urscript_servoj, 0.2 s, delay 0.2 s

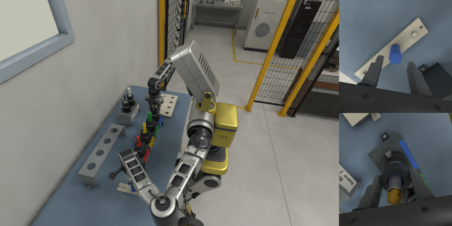R joints 124 43 -120 123 -72 72 1, 354 -154 177, 0 1 -100, -94 33 0, 49. L joints 97 78 -107 124 -94 81 -99, 342 315 97, 0 0 -100, 57 -82 0, 44. Torso joints 392. Base. Camera 84 749 980, 14 -74 -66, -98 -21 3
servoj([2.1618, 0.7461, -2.0953, 2.1517, -1.2574, 1.2618, 0.0126]) # right
rq_move(140) # right
servoj([1.6971, 1.3558, -1.8593, 2.1714, -1.6403, 1.4171, -1.7198]) # left
rq_move(152) # left
set_torso([0.392])
set_base([0.000, 0.000, 0.0000])

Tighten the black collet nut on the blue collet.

servoj([2.2390, 0.7052, -2.1898, 2.1507, -1.2135, 1.1975, 0.9164]) # right
rq_move(168) # right
servoj([1.6974, 1.3545, -1.8590, 2.1711, -1.6399, 1.4180, -1.7189]) # left
